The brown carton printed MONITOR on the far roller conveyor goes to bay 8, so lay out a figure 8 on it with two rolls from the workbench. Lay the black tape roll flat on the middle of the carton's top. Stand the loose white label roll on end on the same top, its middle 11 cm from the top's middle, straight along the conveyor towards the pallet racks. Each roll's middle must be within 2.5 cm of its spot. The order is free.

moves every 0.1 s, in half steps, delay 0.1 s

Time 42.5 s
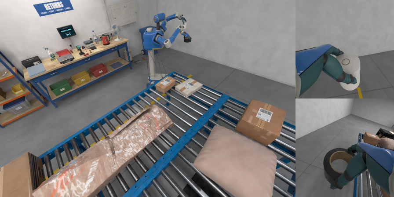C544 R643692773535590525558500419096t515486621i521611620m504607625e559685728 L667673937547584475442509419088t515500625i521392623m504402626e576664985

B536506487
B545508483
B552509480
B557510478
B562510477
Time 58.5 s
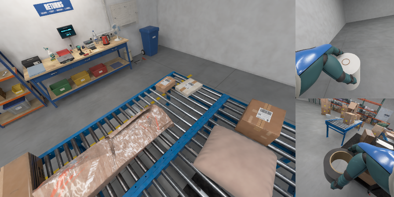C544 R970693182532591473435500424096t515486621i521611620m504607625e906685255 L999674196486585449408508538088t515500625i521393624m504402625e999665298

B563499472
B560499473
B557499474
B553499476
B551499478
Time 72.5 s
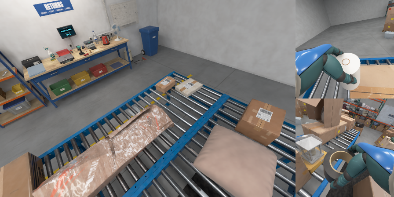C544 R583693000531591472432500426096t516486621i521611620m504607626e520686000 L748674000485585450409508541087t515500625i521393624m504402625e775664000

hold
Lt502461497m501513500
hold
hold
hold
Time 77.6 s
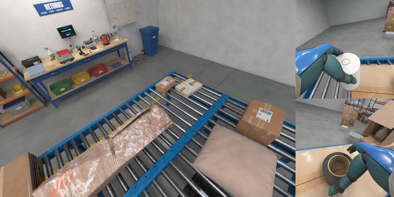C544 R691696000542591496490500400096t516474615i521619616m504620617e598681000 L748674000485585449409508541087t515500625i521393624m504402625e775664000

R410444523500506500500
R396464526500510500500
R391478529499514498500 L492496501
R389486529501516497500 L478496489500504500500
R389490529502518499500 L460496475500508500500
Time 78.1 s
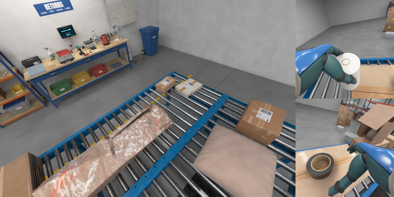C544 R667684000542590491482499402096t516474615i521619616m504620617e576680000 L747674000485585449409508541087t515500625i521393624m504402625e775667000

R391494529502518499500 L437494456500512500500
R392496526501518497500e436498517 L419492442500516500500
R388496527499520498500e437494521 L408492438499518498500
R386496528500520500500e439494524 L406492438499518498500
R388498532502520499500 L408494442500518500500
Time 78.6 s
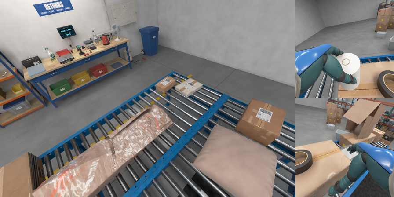C544 R639682000541590484465499406096t515474615i521619616m504620617e554682000 L729672000479585452415508552087t515500625i521393624m504402625e768678000

R390496533501520497500 L410492441498518501500
R392496530499518498500 L413496440498518501500
R392498530500518500500 L413496440498520501500
R391498529500520500500 L411498439498520501500
R391500529500520500500e448488547 L411498439497518499500
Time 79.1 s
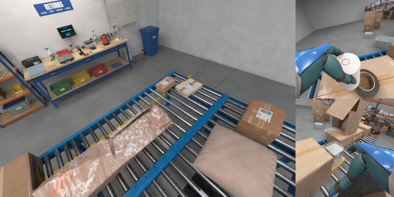C544 R611681000539589477449500414096t515474615i521619616m504620617e535684000 L705671000470585456426508566087t515500625i521393624m504402625e753679000

R393500530499520498500 L413500440497518499500
R392500530499520498500 L412500441498518501500
R392500530500520500500 L412500442498518501500
R393500530500520500500 L414502442498518501500e430498459
R413500524499516498500 L431502452498514501500e440498468
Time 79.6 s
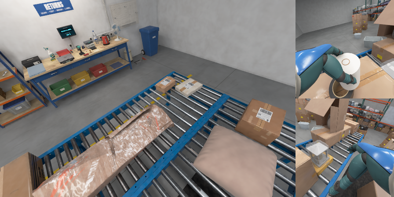C544 R583680000535589469434500425096t515474615i521619616m504620617e519682000 L682672000464585462438508578087t515500625i521393624m504402625e735678000

R436502519499512498500 L451500468498510501500
R467502513 L477498486
hold
hold
hold
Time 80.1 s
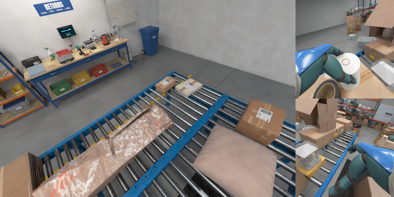C544 R572680000533588466429500430096t515474615i521619616m504620617e516681000 L673673000462585464442509581087t515500625i521393624m504402625e729678000

hold
hold
L491498506
L490500506t504461497i498515504
hold
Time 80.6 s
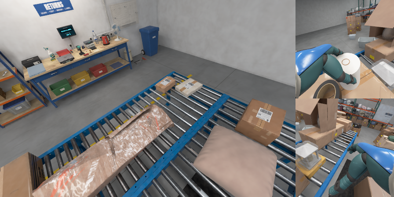C544 R572680000533588466429500430096t515474615i521619616m504620617e516681000 L673673000461585464442509581087t515500625i521393624m504402625e729678000

hold
hold
L500516506
L503538507502502499500
L504556505
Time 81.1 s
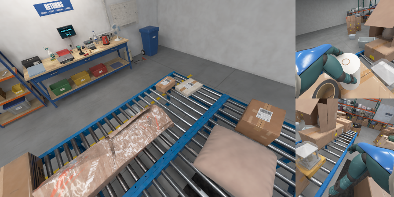C544 R572680000533588466429500430096t515474615i521619616m504620617e516681000 L673676000461585464442509581088t516500625i520393624m504402625e731680000

L504562505
L500558506
L498544505
L498532505t501461497i499515504
L496526506t501471500i499511504m501510501
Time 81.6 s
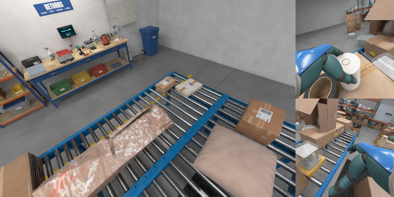C544 R572680000533588467429500430096t515474615i521619616m504620617e516681000 L674690000461585465443508582088t516500625i520393624m504402625e734687000

L498514505t500490501i500504501m500503500
Lt501501500i500498499m500499500
R495502504 Lt501504500i500496498m500498500
Lt501505500i500494497m500496500
Lt500516495i500491494m500488496
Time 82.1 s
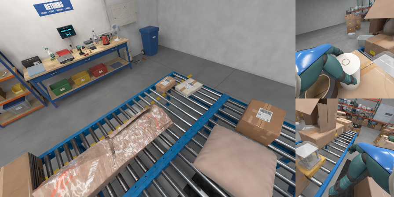C544 R572680000533588466429500430096t515474615i521619616m504620617e516681000 L674693000461585464443508582093t516503625i521391622m504399626e735688000

Lt500514496i500496498m500490497
Lt499509497i500502501
hold
hold
Li501501501
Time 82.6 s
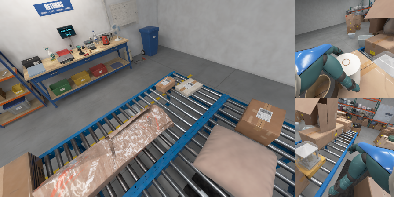C544 R572680000533588466429500430096t515474615i521619616m504620617e516681000 L674693000461585465443508582096t515517621i521389621m504389623e735688000

hold
L499502503t500500499
hold
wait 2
L499478503e495492498
L500452506e492478497
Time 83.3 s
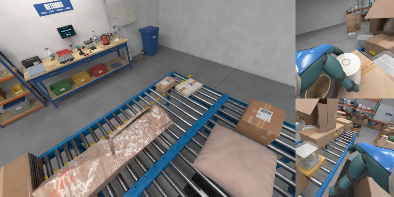C544 R572680000533588466429500430096t515474615i521619616m504620617e516681000 L674693000461585465443508582096t515517620i521389622m504389623e735688000

L502426516e492460497
L507414527
L516422550500498500500
L524438572500494500500
L533456588500492500500
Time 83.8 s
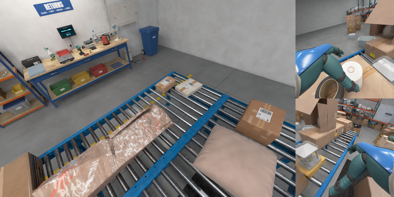C544 R572680000533588466429500430096t515474615i521619616m504620617e516682000 L677676000461585464443508581096t515517620i521389622m504389623e735680000

L537466593500492500500
L538472595500492500500e545492532
L536476595502492499500e551478542
L533478594502490499500e561452560
L533478594502490499500e559446567
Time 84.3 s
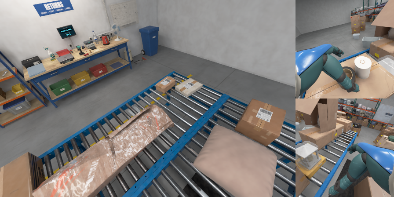C544 R572680000533588467429500430096t515474615i521619616m504620617e516681000 L688665000464585461436508576096t515517620i521389622m504389623e751672000

L527482579502492499500e545458558
L519488559e532466548
L507496529502498499500e518478529
Le507490512
hold
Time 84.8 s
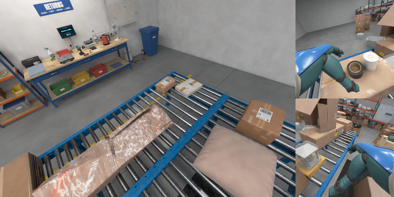C544 R572680000533588466429500430096t515474615i521619616m504620617e516681000 L694662000466585459432508573096t515517620i521389622m504389623e758665000

hold
L497500503
hold
L499498507
hold
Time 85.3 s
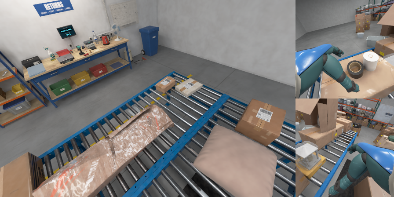C544 R572680000533588466429500430096t515474615i521619616m504620617e516681000 L694662000467585460432508573096t515517620i521389622m504389623e758665000

hold
hold
hold
hold
L497500503
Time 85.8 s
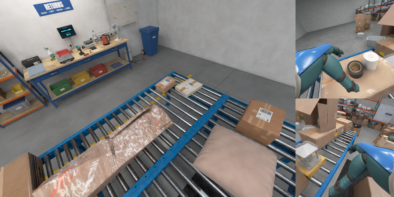C544 R572680000533588466429500430096t515474615i521619616m504620617e516681000 L694662000467585460432508573096t515517620i521389622m504389623e758665000

hold
hold
hold
hold
hold
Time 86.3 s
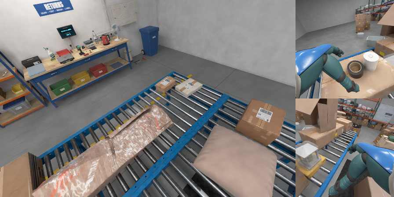C544 R572680000533588466429500430096t515474615i521619616m504620617e516681000 L694662000467585460432508573096t515517620i521389622m504389623e758665000

done
